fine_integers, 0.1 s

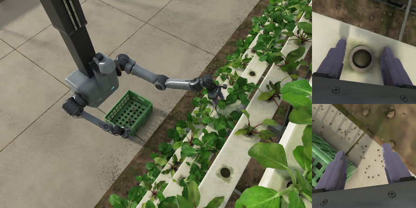R 268 -17 300, 33 42 -85, 79 -61 0, 57. L 791 436 826, 58 14 -80, 18 -98 -4, 57. Base. Camera 948 -434 2096, -34 39 -86, 78 62 -3
26767,-1669,30000,-25223,-12329,-7265,5701,79083,43565,82580,-28821,-2470,-9406,5709,0,0,0

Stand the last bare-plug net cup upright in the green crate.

26760,-1664,30000,-25221,-12327,-7266,5701,79070,43570,82580,-28828,-2476,-9406,3709,-26,2,4
